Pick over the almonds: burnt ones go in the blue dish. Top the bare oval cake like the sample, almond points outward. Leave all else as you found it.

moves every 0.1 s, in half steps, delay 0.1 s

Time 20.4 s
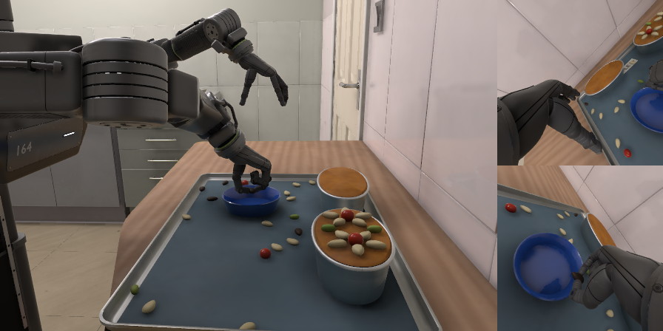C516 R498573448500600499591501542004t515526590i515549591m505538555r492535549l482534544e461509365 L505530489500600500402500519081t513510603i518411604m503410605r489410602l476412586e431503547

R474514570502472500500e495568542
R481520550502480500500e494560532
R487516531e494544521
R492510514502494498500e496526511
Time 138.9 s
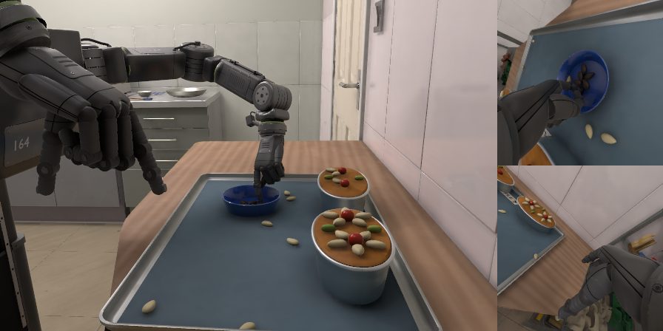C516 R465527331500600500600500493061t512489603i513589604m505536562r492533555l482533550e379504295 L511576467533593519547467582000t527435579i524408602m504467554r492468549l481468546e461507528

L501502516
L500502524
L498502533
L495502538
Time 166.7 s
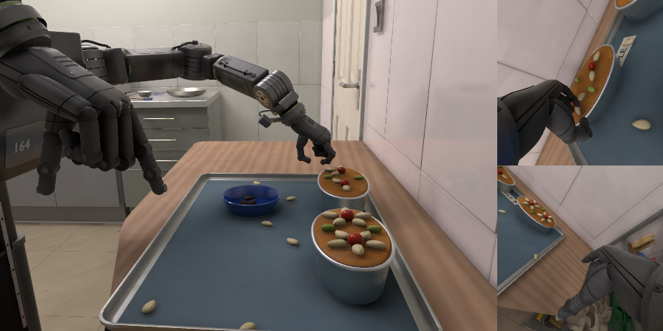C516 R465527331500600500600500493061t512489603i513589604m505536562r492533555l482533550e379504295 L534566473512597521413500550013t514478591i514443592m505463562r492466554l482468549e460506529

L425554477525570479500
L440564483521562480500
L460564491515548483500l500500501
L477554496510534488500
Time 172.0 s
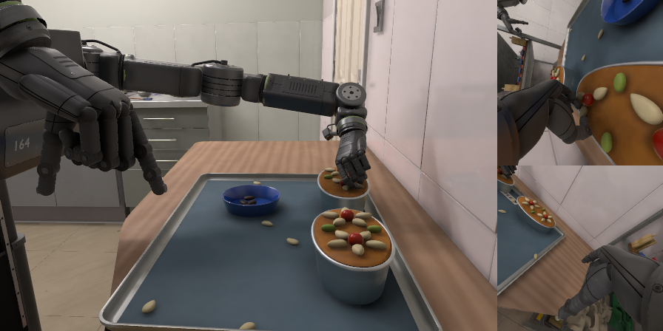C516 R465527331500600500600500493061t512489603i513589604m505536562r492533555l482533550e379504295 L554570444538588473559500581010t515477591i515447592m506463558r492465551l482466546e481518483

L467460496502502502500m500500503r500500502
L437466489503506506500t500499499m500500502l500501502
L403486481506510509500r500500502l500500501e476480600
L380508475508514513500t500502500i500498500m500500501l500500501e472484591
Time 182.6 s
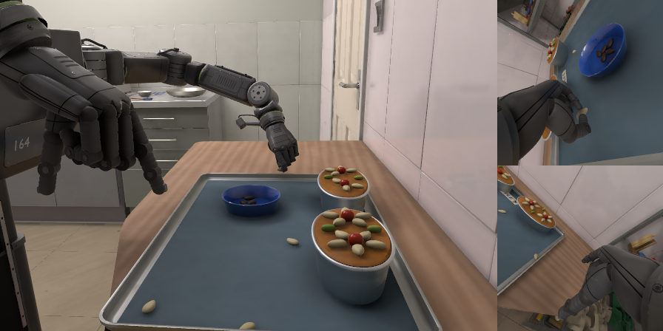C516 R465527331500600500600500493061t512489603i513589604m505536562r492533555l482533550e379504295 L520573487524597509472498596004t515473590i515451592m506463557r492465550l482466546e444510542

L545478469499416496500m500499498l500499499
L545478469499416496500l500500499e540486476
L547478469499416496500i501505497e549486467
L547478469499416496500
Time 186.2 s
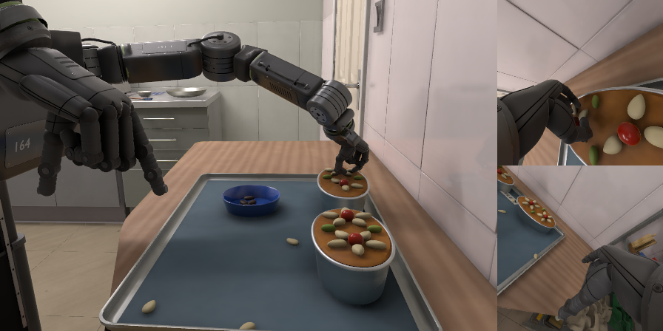C516 R466527331500600500600500493061t512489603i513589604m505536562r492533555l482533550e379504295 L553568465488597522412500452012t515478591i514444592m506463557r492465550l482466545e480501490

L472472424491560498500i500500499l500501503
L470480416487572496500t500501500i500498500m499500503r500501503l500501502
L470488414486578499500i500498500l500501502
L471492418484580499500i500499500m500500502l500500501
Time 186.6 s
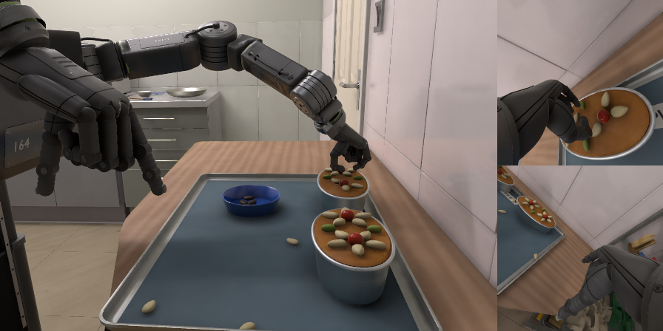C516 R465527330500600500600500493061t512489603i513589604m505536562r492533555l482533550e379504295 L550565454495598520402499481012t515478591i514443592m505464561r492466554l482467548e479497493

L471496420484582501500m500500501r500500501l500500501
L472500422484584501500
L472508422484584503500
L474520423487584504500e502524502
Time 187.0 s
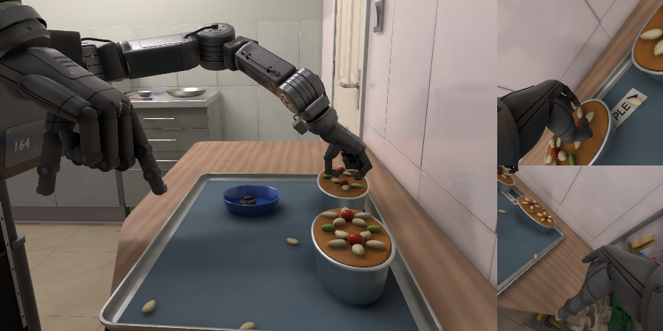C516 R465527331500600500600500493061t512489603i513589604m505536562r492533555l482533550e379504295 L545564439503599512405499532013t515479591i514443592m505464562r492466555l482467550e478498499

L476534425487582506500e508532486
L480548435487578506500
L484564448487572506500
L490568465489560506500
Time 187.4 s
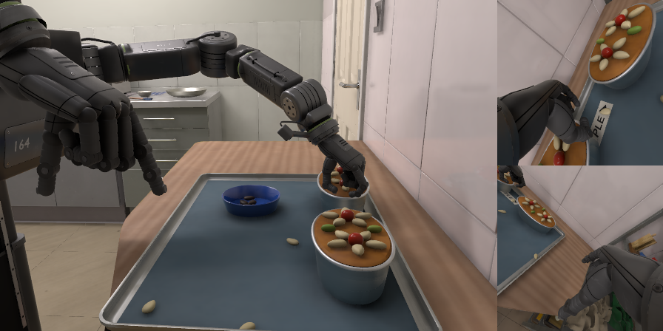C516 R465527330500600500600500493061t512489603i513589604m505536562r492533555l482533550e379504295 L542570428502600505425498566013t515479591i514443592m505464562r492466555l482467550e478502498

L493564483493546505500
L497546492494530503500
L496526499
hold
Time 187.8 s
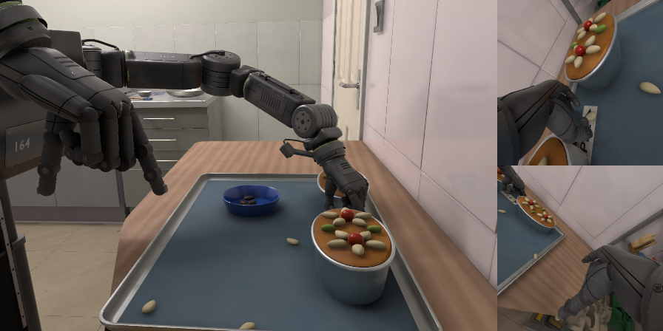C516 R465527331500600500600500493061t512489603i513589604m505536562r492533555l482533550e379504295 L541580424500600501445499583013t515479591i514443592m505464562r492466555l482467550e479514495

hold
L498500502
hold
L498500502
L498510502500502500500
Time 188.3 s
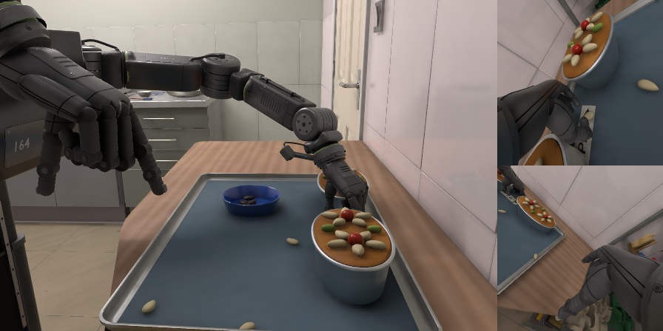C516 R465527331500600500600500493061t512489603i513589604m505536562r492533555l482533550e379504295 L541581424500600500445500584013t515479591i514443592m505464562r492466555l482467550e479514495

L496520503
L496528503
L496530503500502500500t500497500i500503500
L498524502t500495500i500505500
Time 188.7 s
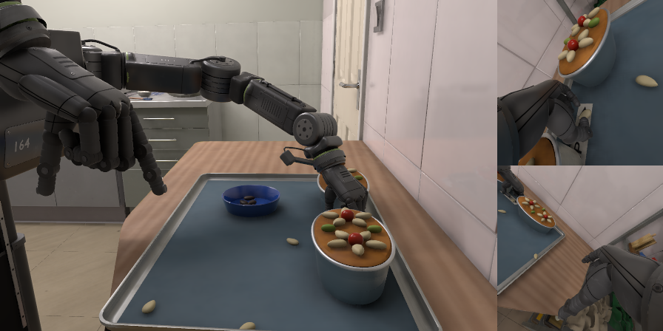C516 R465527331500600500600500493061t512489603i513589604m505536562r492533555l482533550e379504295 L541585425500600500446499584013t515478591i514443592m505464562r492466555l482467550e479517494

L498518500i501505500
Li501505500
Lt500498500i501505500
Li500505500
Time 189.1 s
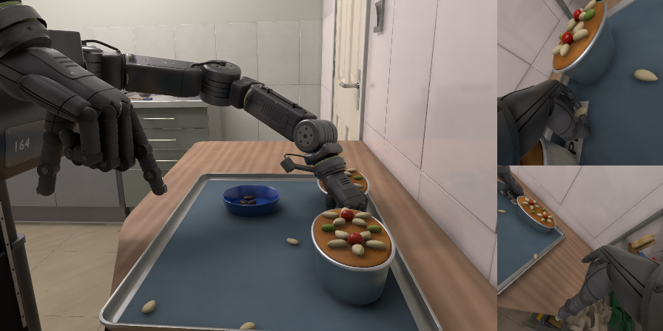C516 R465527330500600500600500493061t512489603i513589604m505536562r492533555l482533550e379504295 L541587424500600500447500585005t515474591i515449592m505464562r492466555l482467550e479519494

L496500503t500502499i500501499
L496492503t500499498i500503498m500500499r500500499l500500499
L497480505t500498498m500500497r500500497l501500498
L499456504500498500500t500496499i500503499e499470508
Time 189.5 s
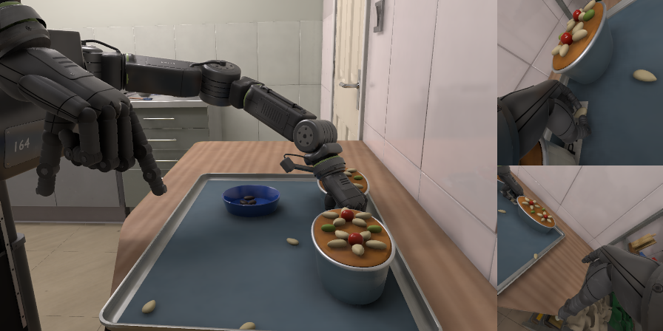C516 R465527330500600500600500493061t512489603i513589604m505536562r492533555l482533550e379504295 L541586424500600500447499585005t514474590i515450591m505464561r492466554l482467549e479518494

L499436506500494500500m500500497l501500498e500458512
L503416514500488500500t501496499i501503499m500500497r500500498l500500498e501444516
L507402527500484500500i501504499r500500498
L518404552500478500500m500500497r500500498l500500498
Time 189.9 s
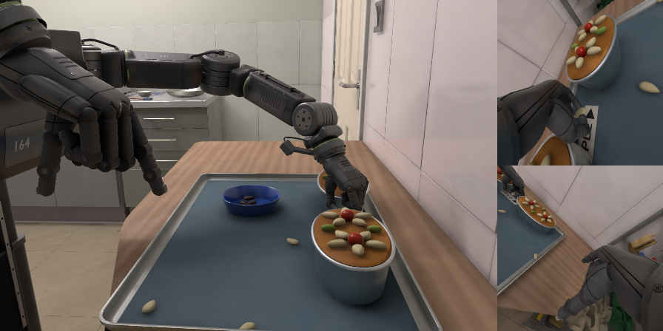C516 R465527330500600500600500493061t512489603i513589604m505536562r492533555l482533550e379504295 L541574426500600501442499582004t515474590i516451591m505464557r492466551l482467546e479510497

L526414575500476500500l500499498
L534442597500474500500t500496498r499499499
L539470611500474500500
L538492607500478500500e484502537
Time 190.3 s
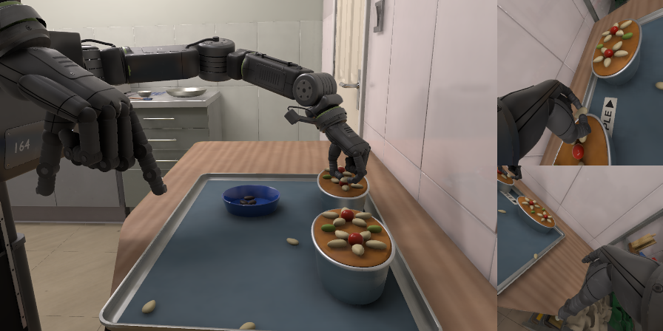C516 R465527331500600500600500493061t512489603i513589604m505536562r492533555l482533550e379504295 L546563440500600500431500573004t515474590i516451592m505464555r492466550l482466544e476505505

L534508596500482500500t500496499i500504498m500499499r500499499e489504526
L525516569500488500500e493510516
L516520546e495510507
L507514525500496500500e498508502
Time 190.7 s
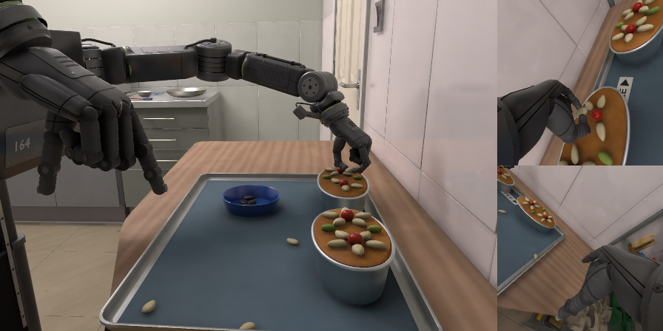C516 R465527331500600500600500493061t512489603i513589604m505536562r492533555l482533550e379504295 L551565452500600500426500567005t515474590i515451592m505463554r492465549l482466544e474505509

Le500506500
L499502504
hold
hold
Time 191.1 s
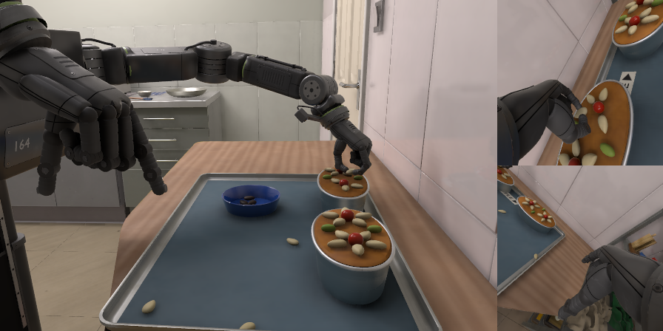C516 R465527331500600500600500493061t512489603i513589604m505536562r492533555l482533550e379504295 L552566454499600500425499566005t515474590i515451592m505463554r492465549l482466544e474506509

L498508500500498500500
L498518500500494500500
L498524500
L498526500500494500500t500497499i500503499
L498520500t500499500i500501500
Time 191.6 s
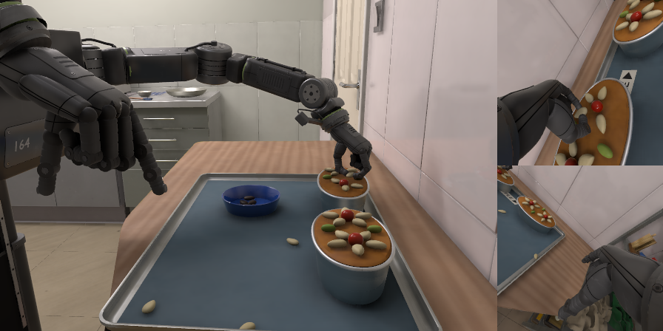C516 R465527331500600500600500493061t512489603i513589604m505536562r492533555l482533550e379504295 L552569454499600500424499564005t515474590i515451592m505463554r492465549l482466544e474508509

L496516501t500501500i500499500
Lt500501500i500499500
Lt500502499i500498499
Lt500503500i500497500
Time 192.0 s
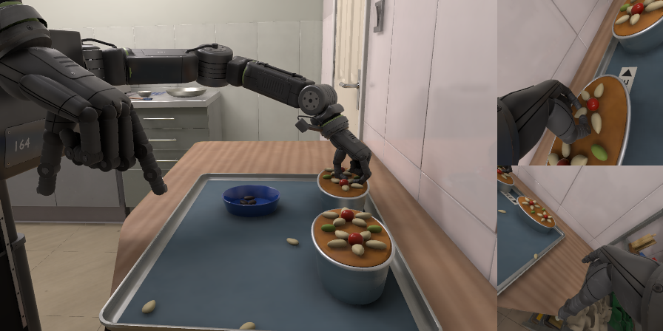C516 R465527331500600500600500493061t512489603i513589604m505536562r492533555l482533550e379504295 L552572454499600500423499563006t514475591i515450592m505463554r492465549l482466544e474509509

L498498500t500504500i500496500
L498486500t500502500i499497500
L496474499500504498500t500499500i499497500
L483462485502516498500i499498500m500501502r500500502l500500501
